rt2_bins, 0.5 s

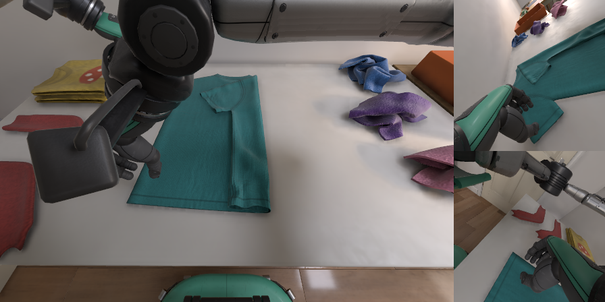R 373 137 857, 0 -1 -100, 7 100 -1, 26, tips 15 27 124, 21 67 126, 4 68 125, -12 68 121, -28 70 109. L 640 194 859, 0 -1 -100, -30 95 -1, 32, tips 15 -24 124, 21 -71 125, 4 -70 125, -12 -71 122, -27 -73 109. Base. Head 0 32. Camera 247 0 1084, 59 0 -81, 0 -100 0

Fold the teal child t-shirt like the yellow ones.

0 123 135 108 128 127 125 186 128 128 128 128 128 128 128 128 128 128 128 128 128 128 128 130 128 107 128 128 128 169 128 128 128 128 128 128 128 128 128 128 128 128 128 128 128 128 128 128 128 128
